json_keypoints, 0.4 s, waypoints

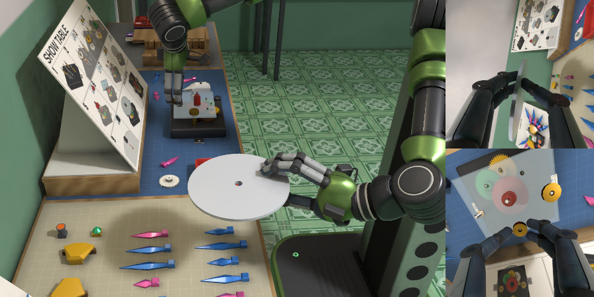R 540 -128 81, 1 1 -100, 21 98 1, 22, tips 0 -21 144, 12 20 146, -12 18 146. L 384 336 177, 88 -45 17, 15 -8 -98, 0, tips 0 9 144, 12 -7 146, -12 -6 146. Base. Camera 528 928 625, -9 -83 -56, -100 9 2
{"right": {"points": [538.5, -129.6, 201.3, 535.3, -149.1, 81.1, 544.1, -107.9, 81.6], "thumb": [0.0, -20.6, 144.1], "index": [11.5, 19.5, 146.2], "middle": [-11.5, 17.5, 145.5]}, "left": {"points": [279.1, 390.0, 155.9, 385.7, 335.0, 166.8, 382.7, 336.7, 186.5], "thumb": [0.0, 8.6, 143.7], "index": [11.5, -7.2, 145.5], "middle": [-11.5, -6.5, 145.7]}, "base": [0.0, 0.0, 0.000]}

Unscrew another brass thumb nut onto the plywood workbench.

{"right": {"points": [537.9, -128.9, 199.4, 518.0, -138.1, 79.3, 557.3, -118.5, 79.4], "thumb": [0.0, -20.3, 144.0], "index": [11.5, 19.3, 146.2], "middle": [-11.5, 18.9, 145.5]}, "left": {"points": [278.7, 389.4, 157.2, 385.3, 334.3, 167.8, 382.3, 335.9, 187.5], "thumb": [0.0, -17.1, 128.5], "index": [11.5, 19.5, 129.0], "middle": [-11.5, 15.7, 133.5]}, "base": [0.2, -0.1, 0.000]}
